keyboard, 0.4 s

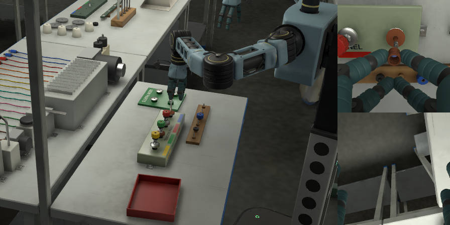R 303 696 2149, 0 100 0, -48 0 -88, 112, tips 19 -66 131, 19 66 131, -19 66 131, -19 -66 131. L 77 847 1714, 0 100 0, 22 0 97, 10, tips 18 13 130, 19 -13 130, -19 -6 131, -19 6 131. Base. Camera 981, 3 47 88, 100 -6 0

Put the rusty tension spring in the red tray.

L> a11 r14 s74 x10
